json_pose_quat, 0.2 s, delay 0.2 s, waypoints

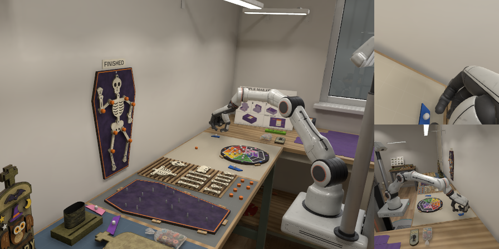R 782 -345 37, -1 0 -100, 100 -10 -1, 8, tips 24 45 155, 25 87 156, 9 62 106, -14 57 94, -30 55 84. Base. Camera -105 1407 641, 52 -81 -28, -83 -56 5
{"arm": {"position": [0.782, -0.345, 0.037], "rotation": [0.006, -0.740, -0.672, 0.004], "gripper": 0.008, "thumb": [0.024, 0.045, 0.155], "index": [0.025, 0.087, 0.156], "middle": [0.009, 0.062, 0.106], "ring": [-0.014, 0.057, 0.094], "little": [-0.030, 0.055, 0.084]}, "base": [0.000, 0.000, 0.000]}

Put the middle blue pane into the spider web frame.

{"arm": {"position": [0.792, -0.355, 0.031], "rotation": [0.005, -0.726, -0.688, 0.000], "gripper": 0.007, "thumb": [0.025, 0.045, 0.154], "ring": [-0.014, 0.057, 0.093], "little": [-0.031, 0.057, 0.083]}}
